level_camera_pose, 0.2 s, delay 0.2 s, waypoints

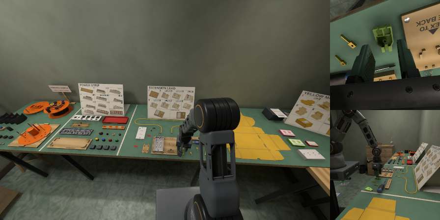R 122 695 402, -1 100 0, -98 0 20, 38. Base. Camera 745, 0 65 76, 100 0 0
R530674351499600500402500520038 B500500500

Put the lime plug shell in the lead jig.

hold
